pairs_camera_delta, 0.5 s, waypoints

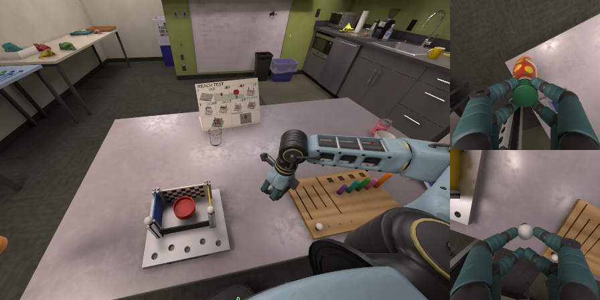R 173 148 561, 1 71 71, 82 -40 40, 20, tips 18 -17 130, 19 19 131, -19 5 128, -19 -7 129. L -613 123 277, 0 71 71, 28 -68 68, 16, tips 19 16 130, 19 -16 130, -19 -13 130, -19 12 130. Base. Camera 1430, 0 -71 -71

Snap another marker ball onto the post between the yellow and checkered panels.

R: position x=-140 y=-43 z=+0 rotation rx=+0.3 ry=+17.2 rz=+17.6 grip=-14 thumb thumb_x=+0 thumb_y=+10 thumb_z=-3 index index_x=+0 index_y=-16 index_z=-5 middle middle_x=+0 middle_y=-9 middle_z=-5 ring ring_x=+0 ring_y=+9 ring_z=-4 | L: position x=+0 y=-1 z=-2 rotation rx=+0.2 ry=+0.0 rz=+0.0 grip=-15 thumb thumb_x=-1 thumb_y=-25 thumb_z=-13 index index_x=+7 index_y=+36 index_z=-25 middle middle_x=+8 middle_y=+28 middle_z=-17 ring ring_x=+8 ring_y=-29 ring_z=-17 | base forward=+0 left=+0 turn_left=+0.0
